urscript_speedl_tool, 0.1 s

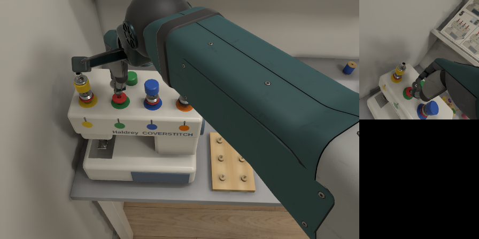R -104 391 359, -20 98 -4, -30 -2 95, 11, tips 15 28 124, 15 63 125, 6 45 63. Base. Camera 687, 3 82 57, 100 -4 0

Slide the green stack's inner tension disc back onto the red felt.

speedl(in_tool([-0.005, 0.000, 0.026, 0.00, 0.00, 0.00]), a=5)
rq_move(255)
set_thumb([0.000, 0.000, 0.000])
set_index([0.000, 0.000, 0.000])
set_middle([0.000, 0.000, 0.000])
set_base([0.000, 0.000, 0.00])
